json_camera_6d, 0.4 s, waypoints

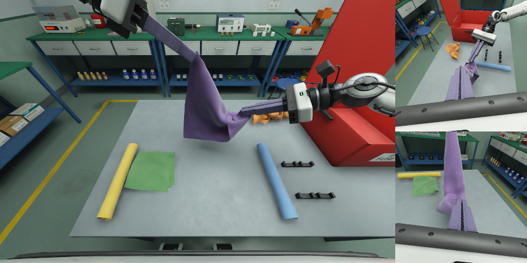R 167 -70 454, -81 9 57, 36 -69 62, 2. L -21 -185 316, 74 23 63, 35 67 -65, 2. Base. Head 0 48. Camera 1300, 0 -67 -74
{"right": {"position": [0.167, -0.070, 0.454], "rotation": [-0.457, -0.714, -0.531, 0.360, -0.694, 0.623], "gripper": 0.002}, "left": {"position": [-0.021, -0.185, 0.316], "rotation": [0.574, -0.707, -0.412, 0.354, 0.668, -0.654], "gripper": 0.002}, "base": [0.000, 0.000, 0.000], "head": [-0.002, 0.839]}

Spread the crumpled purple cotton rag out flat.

{"right": {"position": [0.165, -0.058, 0.467], "rotation": [-0.442, -0.710, -0.548, 0.339, -0.698, 0.631], "gripper": 0.021}, "left": {"position": [-0.005, -0.191, 0.310], "rotation": [0.602, -0.679, -0.420, 0.343, 0.695, -0.632], "gripper": 0.000}, "base": [0.000, 0.000, 0.000], "head": [-0.003, 0.839]}
